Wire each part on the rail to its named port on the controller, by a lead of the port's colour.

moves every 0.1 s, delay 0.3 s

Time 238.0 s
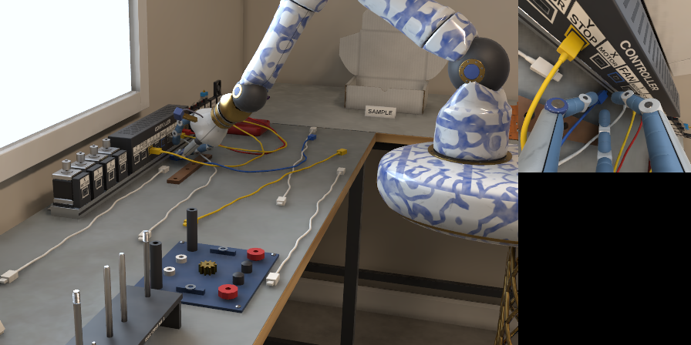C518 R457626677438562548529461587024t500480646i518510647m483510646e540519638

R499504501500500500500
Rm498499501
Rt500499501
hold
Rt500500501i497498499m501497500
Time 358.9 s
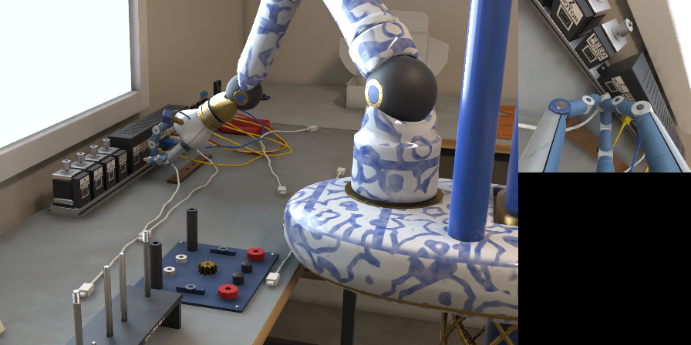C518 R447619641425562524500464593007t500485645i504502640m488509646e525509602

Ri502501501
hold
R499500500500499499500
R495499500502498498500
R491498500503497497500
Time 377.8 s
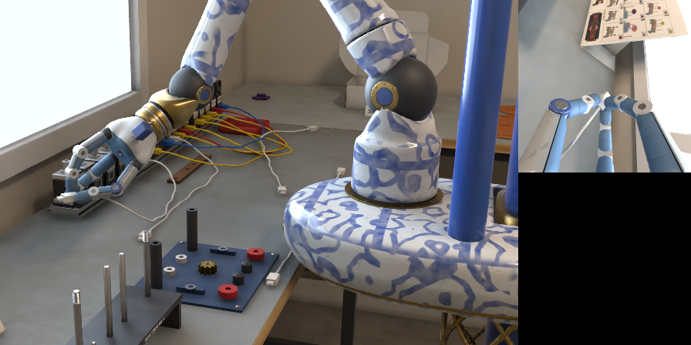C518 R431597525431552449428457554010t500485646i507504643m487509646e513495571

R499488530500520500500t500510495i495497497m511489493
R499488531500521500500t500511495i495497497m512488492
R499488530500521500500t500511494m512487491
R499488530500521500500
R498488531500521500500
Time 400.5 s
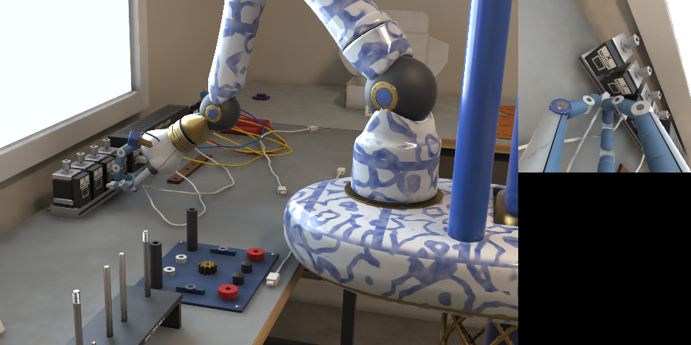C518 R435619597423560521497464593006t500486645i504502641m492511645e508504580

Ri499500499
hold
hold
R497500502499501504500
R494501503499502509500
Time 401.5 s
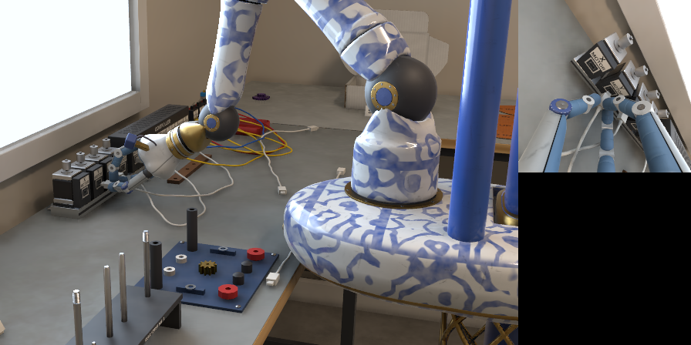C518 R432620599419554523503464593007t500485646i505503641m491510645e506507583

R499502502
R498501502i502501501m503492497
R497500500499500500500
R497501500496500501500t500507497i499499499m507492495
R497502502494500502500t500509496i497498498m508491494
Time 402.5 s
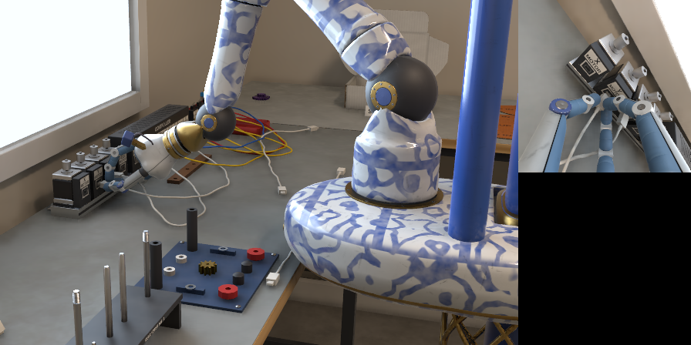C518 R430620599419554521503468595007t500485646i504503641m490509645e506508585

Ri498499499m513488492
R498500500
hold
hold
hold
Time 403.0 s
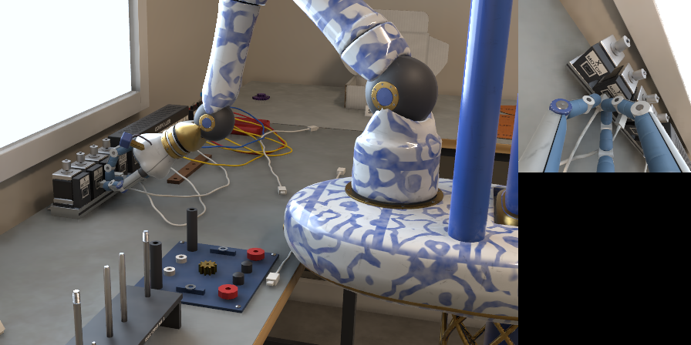C518 R430620599419554523503465594005t500485646i503501640m490510645e505508583

R499501500500500507500
R500502500500500514500t500514493i496498498m515487490
R500502500499500518500
R500502500498499517500
R500503501494499513500t500514493i494497496m515486490
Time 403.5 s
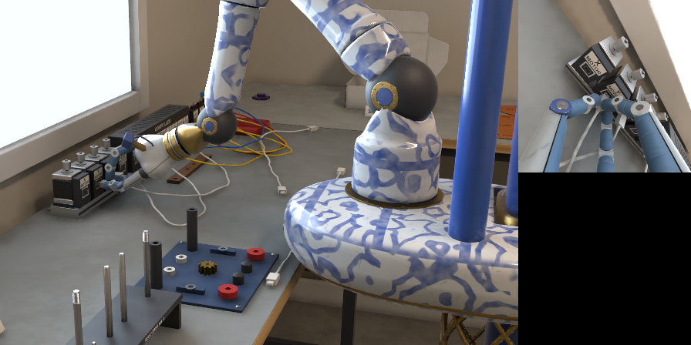C518 R430620599415547523506465594005t500485646i503501640m490510645e504511586

R499504502491500508500
R498500501495500503500
R497497500502500500500
R496499499510500497500
R496503498514500496500
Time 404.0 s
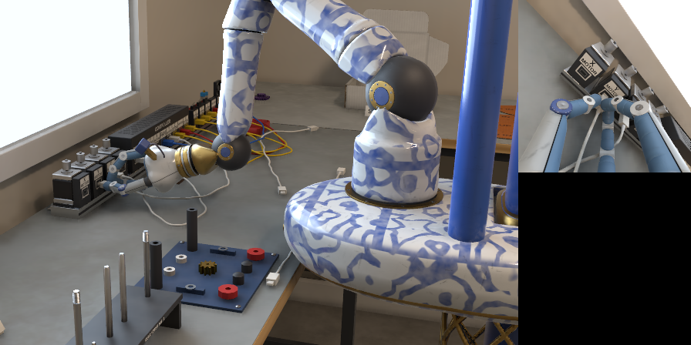C518 R431620599407532520512475596004t500486646i503501640m493511645e504520595

R496501499
R496497500501500500500
R496499501493500502500
R497504502490500503500
R497503502495499502500
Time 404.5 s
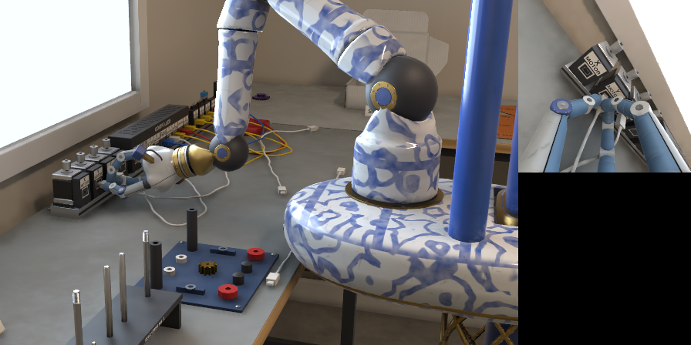C518 R430620599409533524511462592004t500486646i503501640m492511645e501520591

R496498500501499500500
R496497500503500499500
hold
hold
R496503501493500503500e500505505
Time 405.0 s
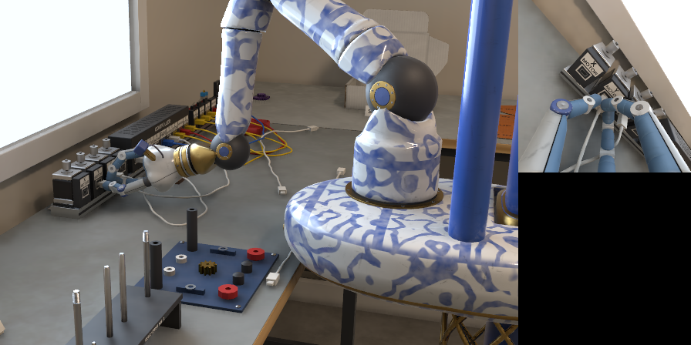C518 R430620599408533522511468594004t500486646i503501640m493511645e503519593

R496505502486500505500
R495502502
R495497501500499500500
R495498500507500498500
R495501499510500498500
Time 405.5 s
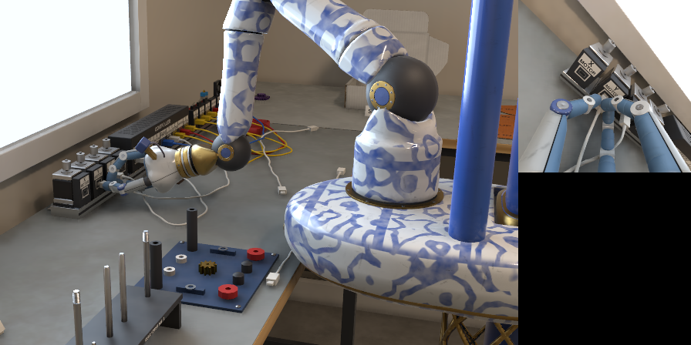C518 R430620600407531519513480597005t500486646i503500640m493511645e504521596

R495503499510500497500
R495503499510500497500
R495500499505500499500
R495497500499500501500
R495497501494500502500
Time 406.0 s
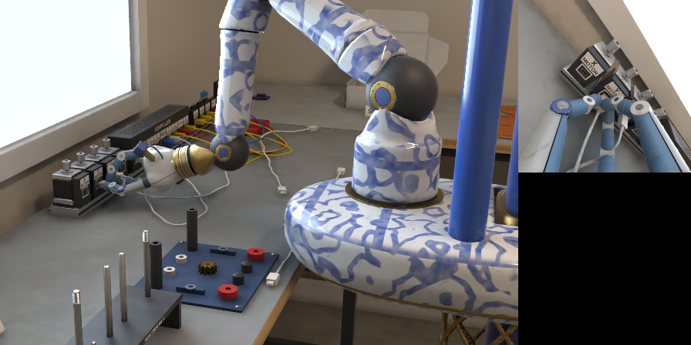C518 R430620599408533523511465593004t500486645i503501640m493511645e501520592

R496499502493499502500
hold
R496501501
hold
hold
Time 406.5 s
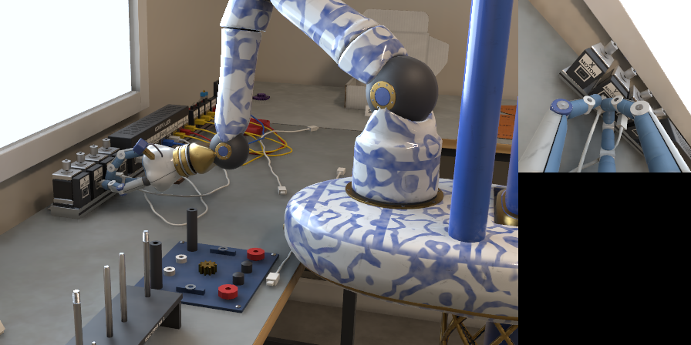C518 R430620600408532521511472595004t500486645i503501640m493512645e503520593

hold
R495503501493500502500
R495505501489500504500
R495501502
R494498501501500500500
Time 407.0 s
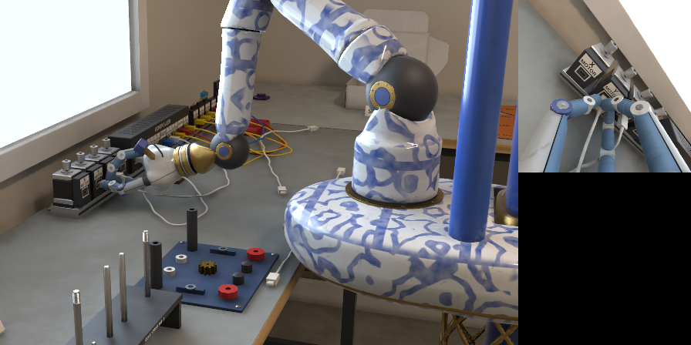C518 R430620599408532520511472595004t500486645i503501640m493512645e503520593

R494498500506500498500
R494501499509500497500
R494503499511500497500
R494503499510500498500
R494501500
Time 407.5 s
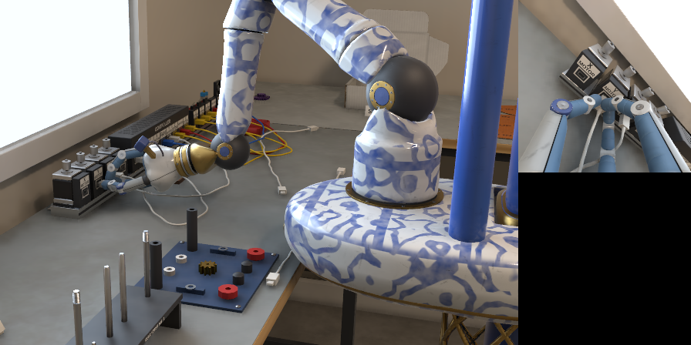C518 R430620600407532520512474596004t500486645i503501640m493512644e503520594

R495498500499500500500
R495498501494499501500
R495500502493499502500
R495501501495500502500
hold
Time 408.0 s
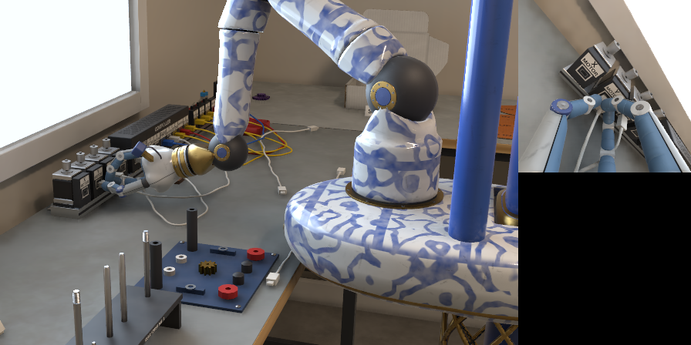C518 R430620599408532522512468594004t500487645i503501640m493512645e501520592

hold
hold
R494503501
R494505501499499501500
R494501501
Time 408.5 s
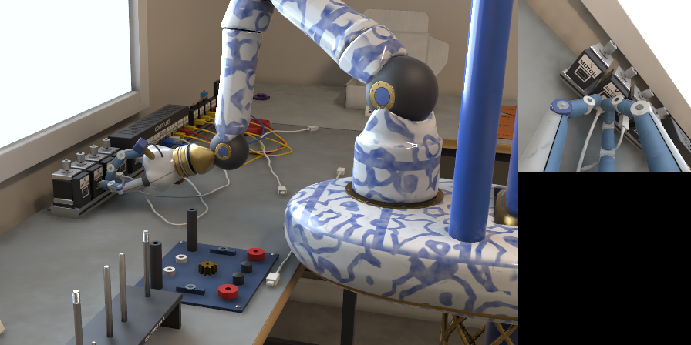C518 R430620599408532521512474596004t500487645i503501640m493512645e503520594

R494497501
R494500500500500500500
R494504500
R495502500
R495497501
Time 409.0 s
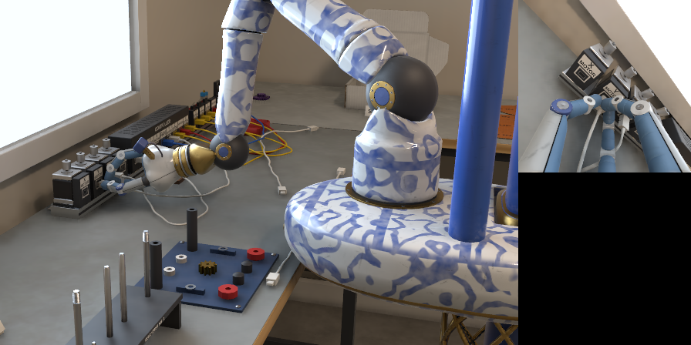C518 R429620600407532520512475596004t500487645i503501640m493512644e503521594

hold
R496500500
hold
R496501500
hold
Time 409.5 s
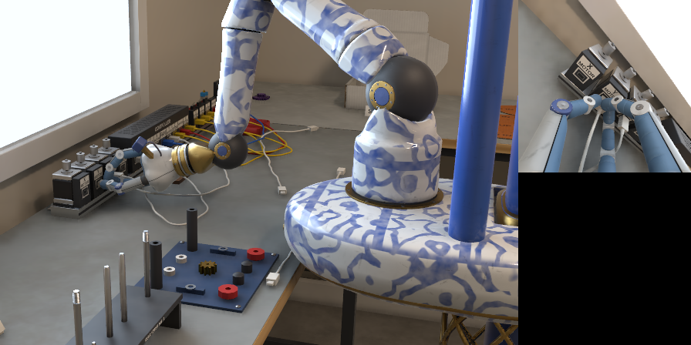C518 R429620600407532520512475596004t500487645i503501640m493512644e503520594

hold
R495503500
R494504500
R494502501
R493500501
R493501501
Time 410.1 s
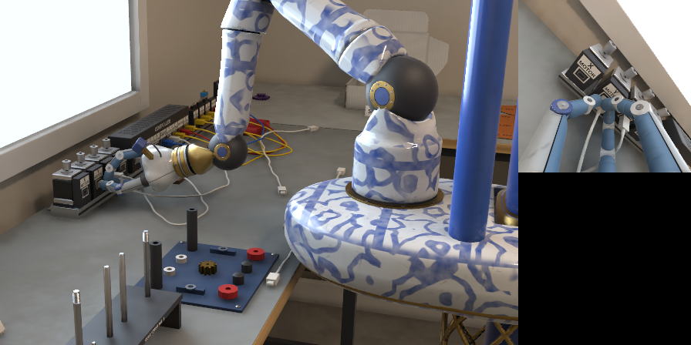C518 R429620600407532520512475596005t500487645i504501640m493512644e503521594

R493504501
R494503501
R494500501
hold
R494501501500500499500
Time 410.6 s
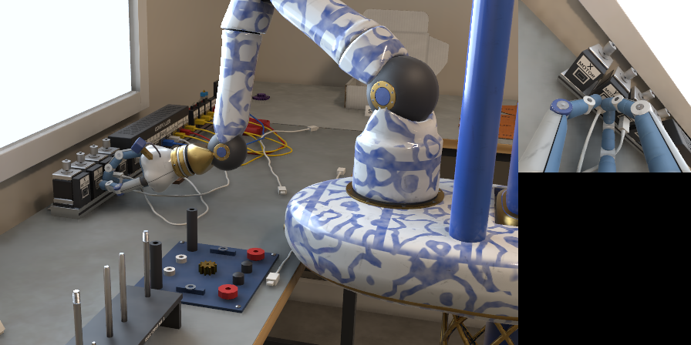C518 R429620600407531520512475596005t500487645i504501640m494512644e503521594

R496501500498500494500
R498500500497500489500
R500500499496500485500
R501500499495500484500
R501500499496499489500
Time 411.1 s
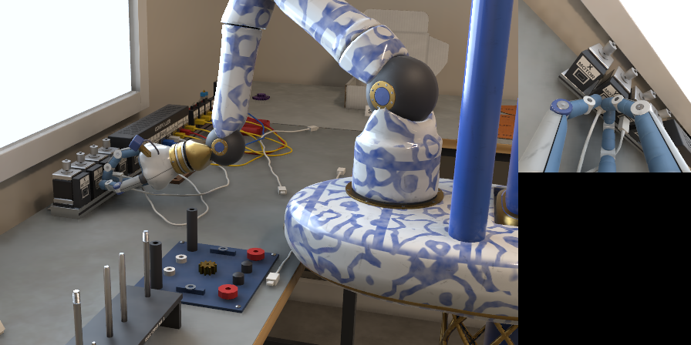C518 R429620600409537519511476596005t500487645i504501641m494512644e504519593

Rt500512494i493498496m510485492
Rt500514493i491497495m512484490
R501501499500500499500
hold
hold
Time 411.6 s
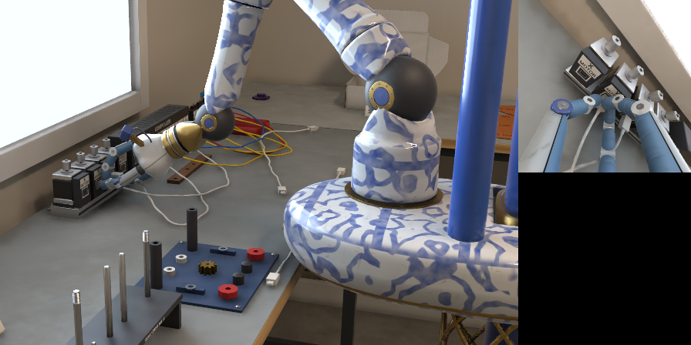C518 R429620600417553517507480598006t500486646i505501641m494512645e508510589

R500501499t500510495i493497496m510490493
R499500499t500503499i498499499m503496498
Rt500499500i501500500m499500500
Rt500499500i501501500m499500500
R500500499t500498499i502501500m498500500
R502500499t500498500i503502501m498500500
R503499499t500496500i504502501m496501500
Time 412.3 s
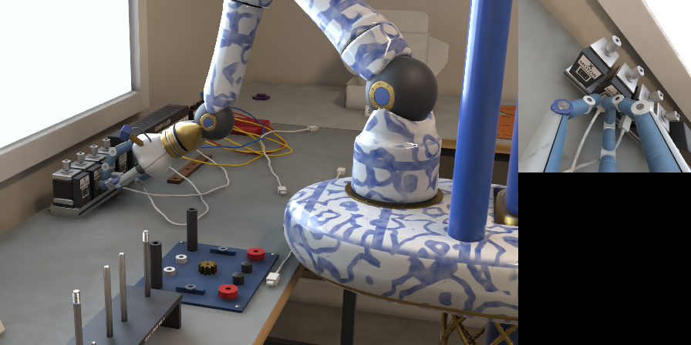C518 R429620600417553517507480598007t500486646i505501641m494513645e508509588

R504498499m496501500
R507495498i502501500m496500500
R510492497i502501500
R514489496t500499500i505504502m496497501
R518489495i506505503m496497501
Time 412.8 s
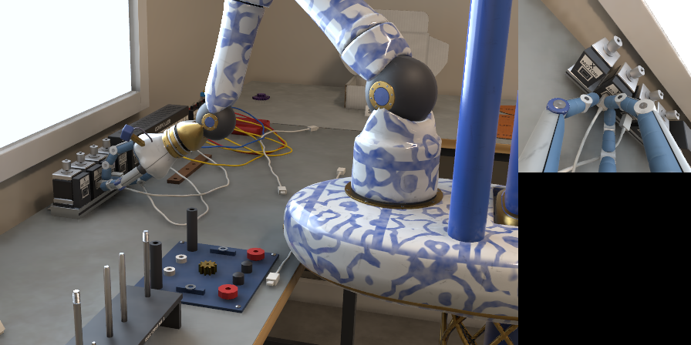C518 R430619599417553516506480598016t500481646i509504642m489515645e509508588

R521490494t500499501i506505504m496497502
R522493494t500499501i505504503m497498501
R519497495m498499501
R513499496
R507500498m499499500
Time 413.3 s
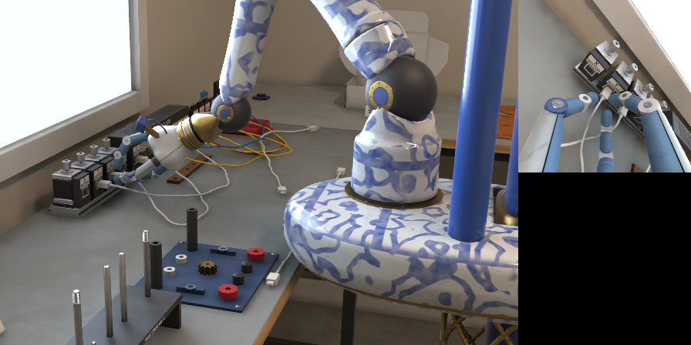C518 R439614596417553517507480598023t500480646i515509645m484512646e514502586

hold
hold
hold
B500499500
B499496500
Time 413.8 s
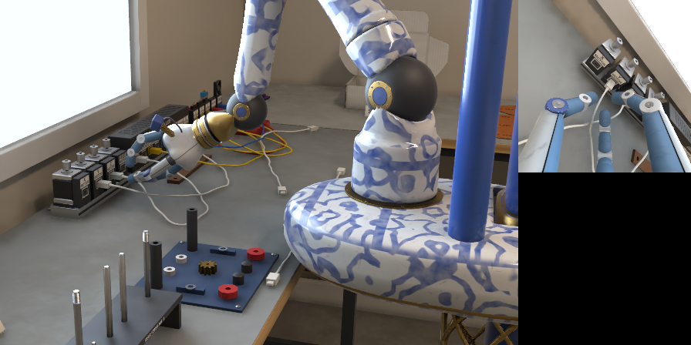C518 R444614595417553517507480598025t500479647i518510646m482510647e516501586

B498491500
B496485500
B495480500
B494475500
B494471500
B493467500
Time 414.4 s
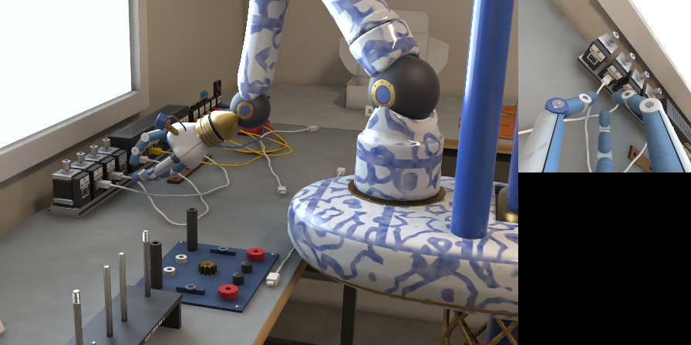C518 R446614600417553517507480598025t500479647i518510646m482510647e518501591

B492463500
B490459500
B489456500
B489454500
B489451501
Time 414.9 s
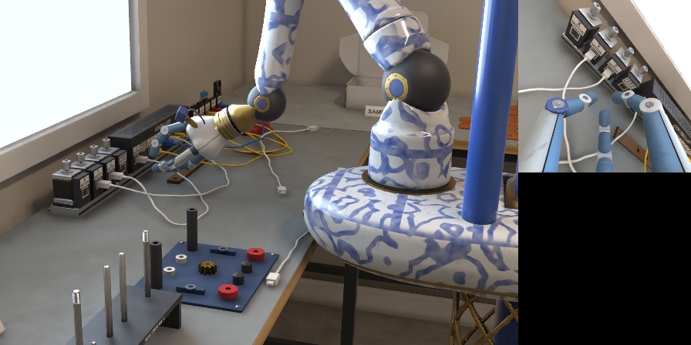C518 R454614614417553517507480598025t500479647i518510646m482510647e525501603

B489449501
B488447500
B487446500
B487445500
B487445500
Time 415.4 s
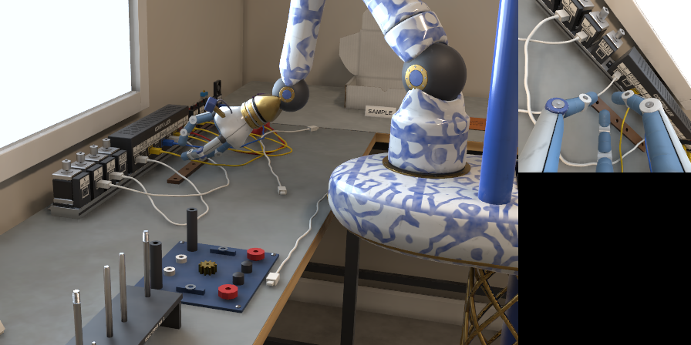C518 R467614636417553516506480598025t500479647i518510646m482510647e537501625

B488446500
B488447500
B488448500
B488449500
B489451500
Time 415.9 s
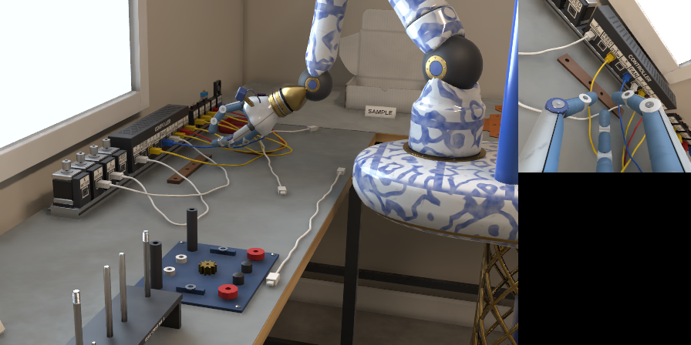C518 R481614662417553516506480598025t500479647i518510646m482510647e552501650

B490455500
B490458500
B491461501
B492464501
B493469500
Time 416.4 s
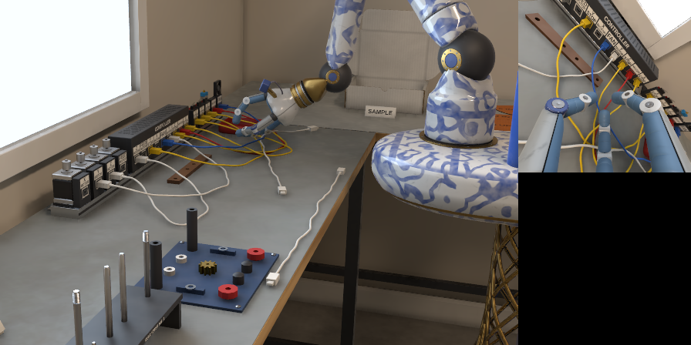C518 R494614684417553516506480598025t500479647i518510646m482510647e564501673

B494473500
B495478500
B496483500
B497488500
B498493500
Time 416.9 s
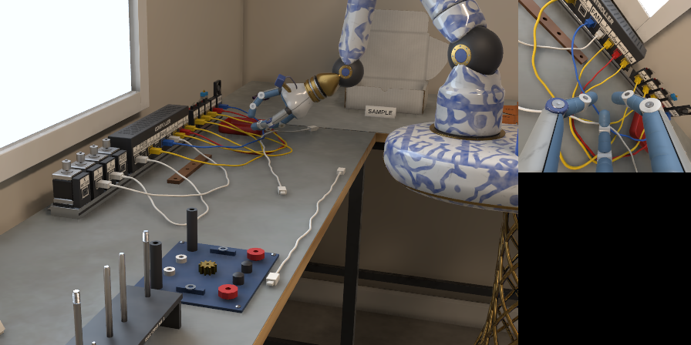C518 R502614699417553516506480598025t500479647i518510646m482510647e573501689

hold
hold
hold
hold
R501499502500503500500
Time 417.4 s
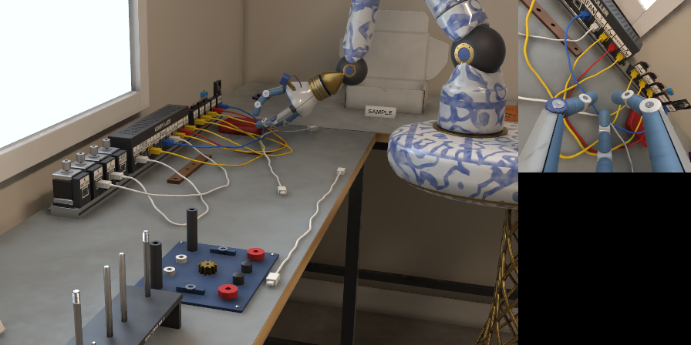C518 R504614703417553516506480598025t500479647i518510646m482510647e576501694

R503499504501506501500
R506498507502511501500
R508498510502515501500
R509497512503518502500
R509497513504519502500
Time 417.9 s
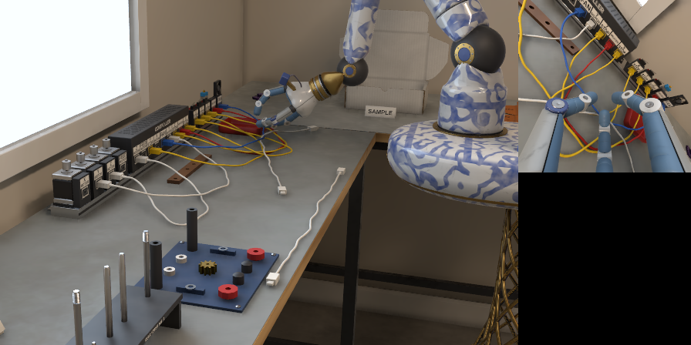C518 R505614704418553522512479597025t500479647i518510646m482510647e576501693

R509497514504520501500
R509497513504521501500
R509497513504521500500
R508498513503520500500
R508498513503520500500
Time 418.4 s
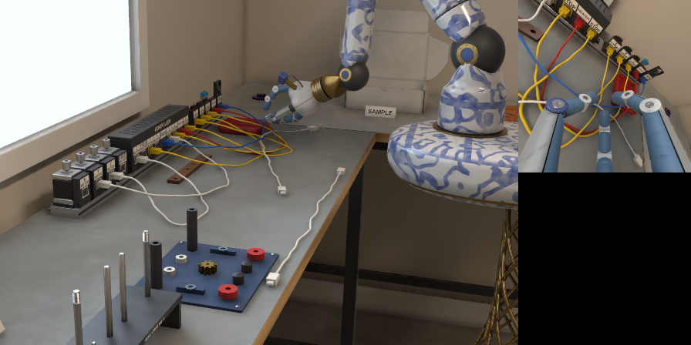C518 R510612712428549549543475587025t500479647i518510646m482510647e570501688

R508499514502521499500
R507500514502521498500
R507500514501520497500
R507500514501520497500
R507499514500521497500
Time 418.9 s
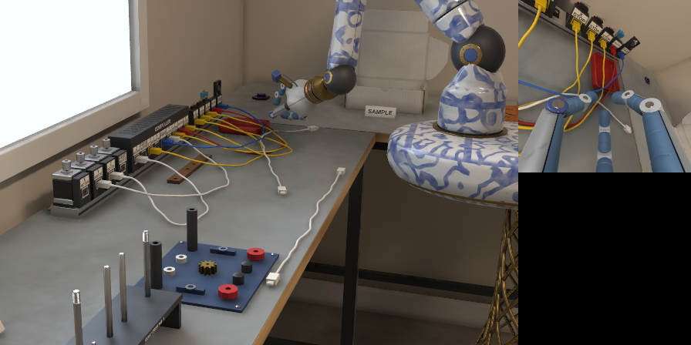C518 R515611720451546574570471565025t500479647i518510646m482510647e565503682

R507500514500521498500
R507500515500520498500
R508500515500520497500
R507500515500520497500
R507501516500520498500
